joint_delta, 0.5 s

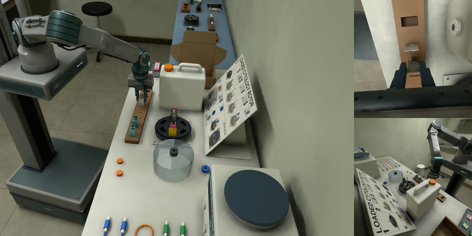R joints 37 67 61 113 104 -54 -34, 515 67 68, -1 3 -100, 99 16 -1, 24. Torso joints 581. Base. Camera 903 -927 857, -16 75 -65, 97 25 6

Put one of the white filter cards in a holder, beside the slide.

R537489546399574426355498 T499 B500500500
